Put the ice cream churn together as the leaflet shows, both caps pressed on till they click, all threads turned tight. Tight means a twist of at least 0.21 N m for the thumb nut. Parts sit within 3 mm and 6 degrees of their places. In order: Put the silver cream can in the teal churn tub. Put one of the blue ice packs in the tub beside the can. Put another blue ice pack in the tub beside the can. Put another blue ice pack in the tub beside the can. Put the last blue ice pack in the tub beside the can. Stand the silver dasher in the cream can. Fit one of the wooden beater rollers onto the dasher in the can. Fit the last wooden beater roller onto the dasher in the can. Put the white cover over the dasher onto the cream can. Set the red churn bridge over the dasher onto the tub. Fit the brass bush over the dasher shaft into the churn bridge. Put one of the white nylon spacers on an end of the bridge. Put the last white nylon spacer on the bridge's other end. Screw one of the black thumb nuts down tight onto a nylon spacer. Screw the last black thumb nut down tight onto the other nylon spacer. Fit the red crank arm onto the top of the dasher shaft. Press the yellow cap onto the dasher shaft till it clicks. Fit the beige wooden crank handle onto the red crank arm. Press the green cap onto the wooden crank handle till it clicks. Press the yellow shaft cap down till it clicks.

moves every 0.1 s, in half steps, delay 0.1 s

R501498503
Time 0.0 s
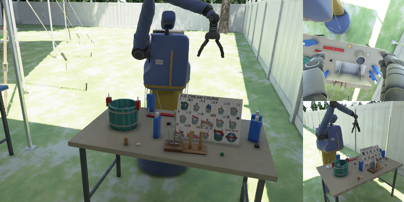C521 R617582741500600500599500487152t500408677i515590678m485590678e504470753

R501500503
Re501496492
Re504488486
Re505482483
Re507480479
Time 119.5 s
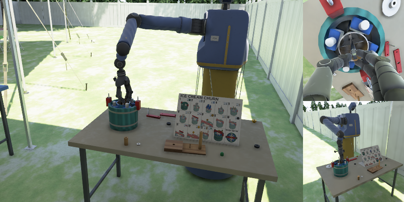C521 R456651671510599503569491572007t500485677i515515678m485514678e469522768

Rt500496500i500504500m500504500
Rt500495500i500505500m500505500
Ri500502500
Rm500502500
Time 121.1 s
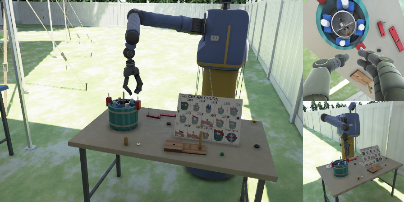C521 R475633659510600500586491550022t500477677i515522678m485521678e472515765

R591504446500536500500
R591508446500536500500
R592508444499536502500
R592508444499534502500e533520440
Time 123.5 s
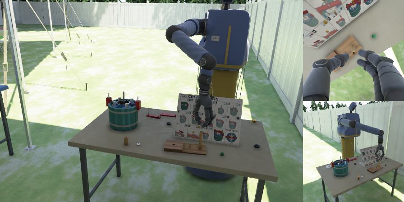C521 R578659592503600497559496419022t500477677i515522678m485521678e541539694

R501510503
hold
R504498502500500500500
hold
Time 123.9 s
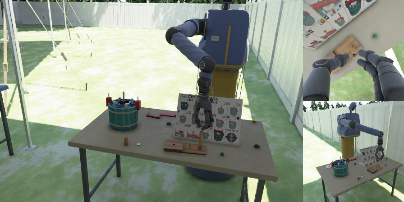C521 R578661592503600496559495419022t500477677i515522678m485521678e541542694

hold
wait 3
R501498503
hold
hold
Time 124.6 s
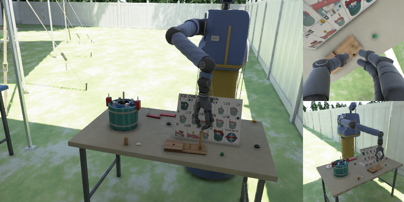C521 R578662592503600496559495419022t500477677i515522678m485521678e541542694

R501496503
hold
R502500501
R498516499
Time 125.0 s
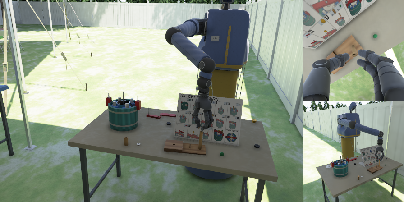C521 R578662592503600496559495419022t500477677i515522678m485521678e541542694

R496532498
R498538499
R499532502
R501516503
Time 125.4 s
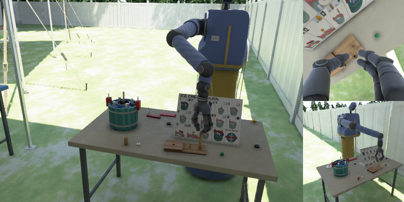C521 R577668591503600496559495419022t500477677i515522678m485521678e542546693

hold
hold
Rt500504500i500496500m500496500
Rt500505500m500495500
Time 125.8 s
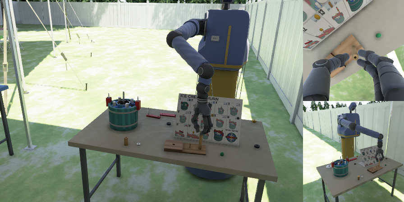C521 R577670592503600496559495419022t500477677i515522678m485521678e543548693

Rt500505500i500495500m500495500
Rt500505500i500495500m500495500
Rt500505500i500495500m500495500
Rt500505500i500495500m500495500
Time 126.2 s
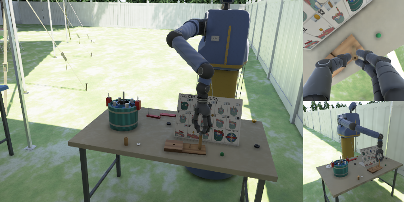C521 R577670592503600496559495419010t500483677i515516678m485515678e543548693

Rt500500499i500501500m500494500
Rt500499499m500494499
Rt500502499i500498499m500496499
Rt500507498i500494498
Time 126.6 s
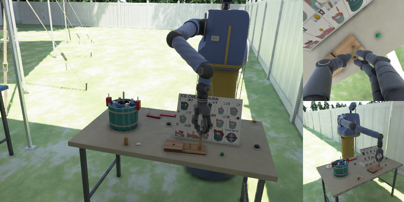C521 R577670592503600496559495419008t500483677i515516678m485510678e543548693

Rt500511497i500491497m500497498
Rt500512495i500489496m500494497
Rt500507497i500491497m500497498
Rm500498499
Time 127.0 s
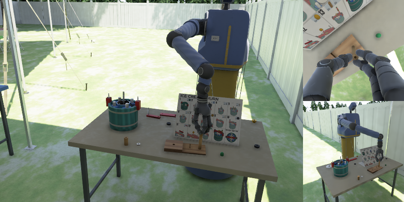C521 R577670592503600496559495419003t500487676i515516678m485509677e543548693

Rt500506498
hold
hold
R502470501e508482497
R501440503500502500500
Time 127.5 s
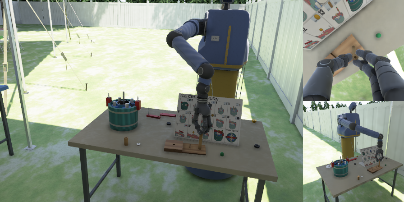C521 R577670592503600496559495419003t500486676i515515678m485509677e543548693

R490412509500506500500t500507497i500490497
R475406522500508500500m500499500e462446516
R450416535500516500500e442434527
R430434550500524500500t500508497i500489496e430444539
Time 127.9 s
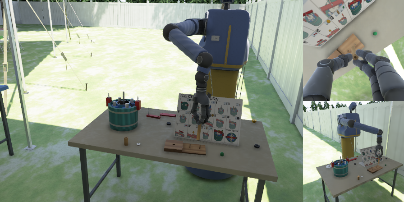C521 R573652594503600495555494417003t500487676i515515679m485509677e536537696

R415450559502528501500t500509496i500488495m500497498
R413456560503528499500t500510496e423466551
R413456560503528499500m500497499e429458552
R414456561502528501500e432460555
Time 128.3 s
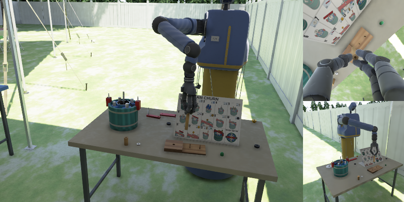C521 R555642606502600495537495407002t500487676i515515678m485508677e518526707

R416458561502528501500t500506497i500490496m500500501e433476558
R414456561500528500500t500507497m500499500e434478561
R414458561500528500500t500508497i500489496m500498499e443462560
R413458560502528501500t500507497i500490496m500499499e450460559
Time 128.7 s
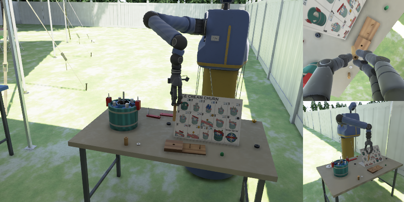C521 R537634619501600494518494402003t500487676i515515678m485509678e503518721

R414454561502528501500e449474561
R414456561502528501500e448486564
R413458560500528500500e449488565
R415458559500528500500e457482562
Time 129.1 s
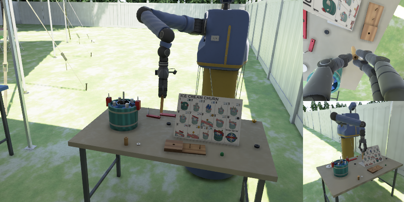C521 R518625631499600494497494400003t500487676i515515678m485509677e490510735

R415458559502528501500m500500501e467466560
R415456559502528501500e469466561
R414454561502528501500e466480563
R416456561502528501500m500499499e466492562
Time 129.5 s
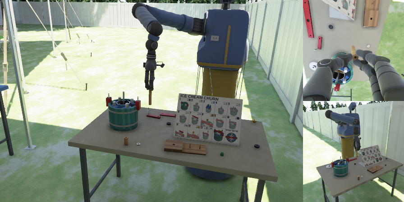C521 R499617644499600495477494403003t500487676i515515678m485509678e482504751

R414458561500528500500t500506498e468494562
R415458559500528500500e473488560
R415456559502528501500e484474552
R415454559502528501500t500507497m500501500e486472551
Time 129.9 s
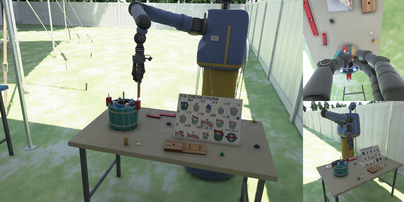C521 R480608657498600495457495410003t500486676i515515678m485509677e474501766

R417456560502528501500e484486552
R414458561502528501500e483494554
R414460561502528501500i500489496m500499500e485498550
R416468557501528503500t500508497e485504544
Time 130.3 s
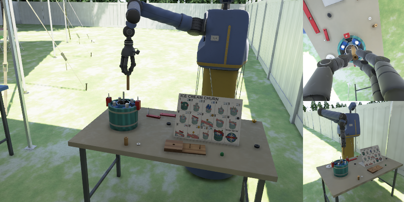C521 R461600669498600496439495421003t500487676i515515678m485509677e471496779

R429506552501524503500t500509496i500488495m500498500e484520532
R445548541501520503500t500510496i500487495e484534521
R471582522t500509497i500488495e488544503
R492596508500504500500t500506498i500489496m500501500e491548492
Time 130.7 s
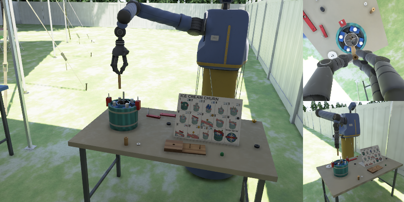C521 R447604679496600497427495432002t500487676i515515678m485509678e467499788

R504584502
R504560502t500508496i500488495m500499499
R504528502t500509496i500487495m500498499e494532493
R505508504t500508497i500488495m500499500
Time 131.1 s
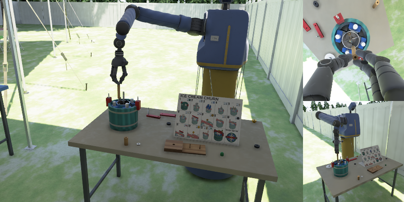C521 R446621679497600497427496432003t500487676i515515678m485509677e465507786

Rt500506498i500489496m500501501
hold
hold
hold
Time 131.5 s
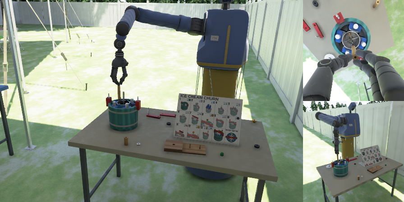C521 R446622679497600497427495432003t500487676i515515678m485509678e465509787

hold
R503496499
hold
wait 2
R509508500501500503500
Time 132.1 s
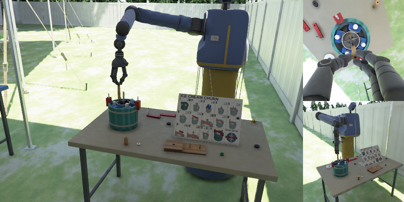C521 R446622679497600497427495432003t500487676i515515678m485509678e465509787

R514518498502500505500
R512524497502500505500
R507522499
R504520502
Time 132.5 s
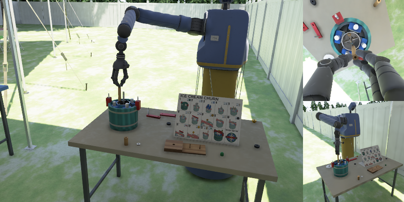C521 R448625678494600498427494432003t500487676i515515678m485509678e465510785

R503516503
R503514503
R504512502
R504512502
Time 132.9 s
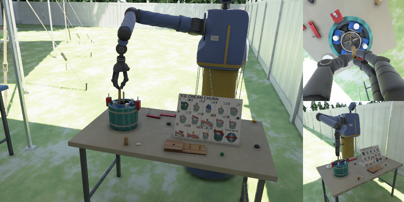C521 R448630678494600498427494432003t500487676i515515678m485509678e465512784

R502516501
R502524501e502512486
R502534501e503514484
R503544503
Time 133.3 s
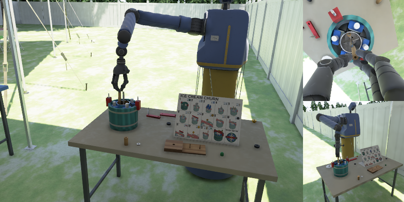C521 R447634678494600498427494432003t500487676i515515678m485509678e465514783

R503550503
R501548503
R501542503
R501532503
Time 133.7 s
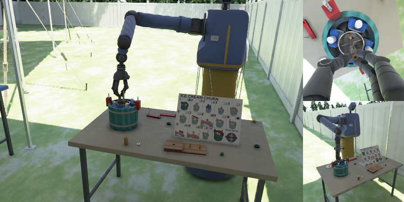C521 R447645678494600498427494432003t500487676i515515678m485509678e465519781

R503522503
R504510502
hold
hold
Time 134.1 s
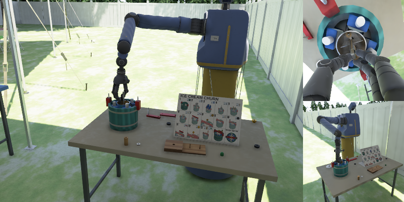C521 R447651679494600498427494432003t500487676i515515678m485509678e465522780

hold
Rt500503499i500494498
Rt500501500i500499500
Rt500498500i500501500m500502500
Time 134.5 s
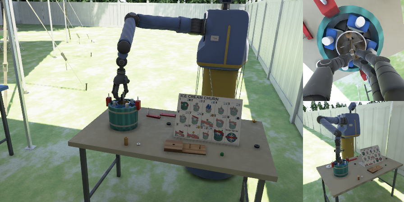C521 R447651678494600498427494432004t500486677i515515679m485509678e465522781

Rt500497500i500502500m500503500
Rt500496499i500503499m500505500
Rt500495500i500505499m500510500
Rt500496500i500505499m500510500
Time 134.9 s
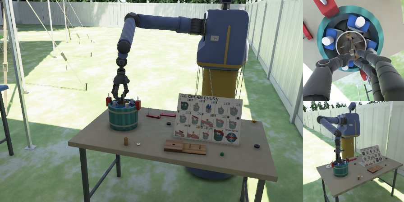C521 R447651678494600498427494432011t500483676i515519678m485513678e465522781

Ri500502500m500506500
Ri500499500m500502500
Ri500498500
Ri500498500
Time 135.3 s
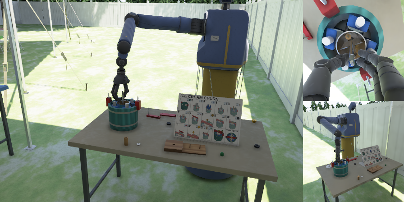C521 R447651678494600498427494432019t500479677i515521678m485520678e465522781

hold
hold
hold
hold
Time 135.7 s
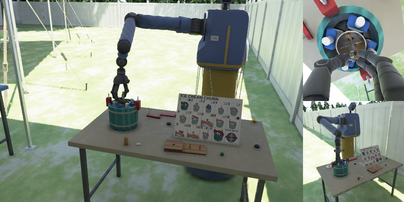C521 R447651678494600498427494432018t500479677i515520678m485520678e465522781

R502472501
R503444503t500495500i500504500m500504500
R504416511500494500500t500491500i500508500m500508500
R506408527501486498500
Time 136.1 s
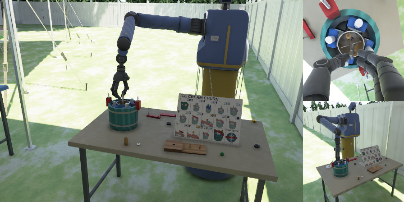C521 R447644679494600498427494432022t500477677i515522678m485522678e464520782

R508426556501478498500
R509458585503472499500e483490584
R510496601503468499500e482506590
R511522603501466498500e484516591
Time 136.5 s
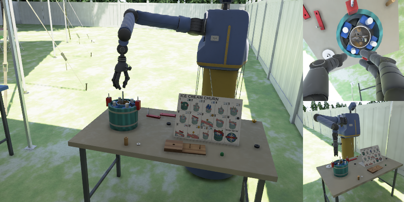C521 R449631692495600497440494420035t500471677i515527678m485528678e462515796

R510538601502468496500e486528592
R511542599502468496500e490534583
R512544597503468499500
R512544597501468498500
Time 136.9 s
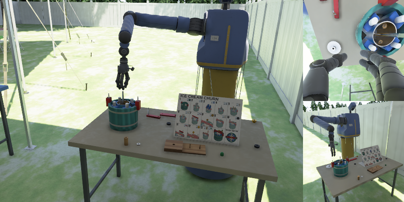C521 R450640713497600496461495408035t500471677i515528678m485528678e459520817

R511546594501470498500
R510554592501470498500
R509562583503470499500
R510572577503472499500
